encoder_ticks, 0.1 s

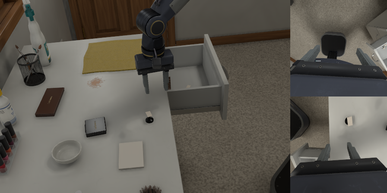R joints 38 51 7 65 -27 56 -74, 512 -519 836, 0 0 -100, 80 -60 0, 50. L joints -42 36 5 92 -18 68 56, 371 -71 1051, 0 0 -100, 0 -100 0, 110. Torso joints 536. Camera 1157 100 1473, -55 -58 -60, -67 73 -9
2476,2623,2125,2783,1744,2687,1211,50,1566,2455,2106,3096,1845,2825,2684,110,536

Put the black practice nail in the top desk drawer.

2430,2697,2134,2658,1738,2751,1187,50,1566,2455,2106,3095,1845,2825,2684,110,536
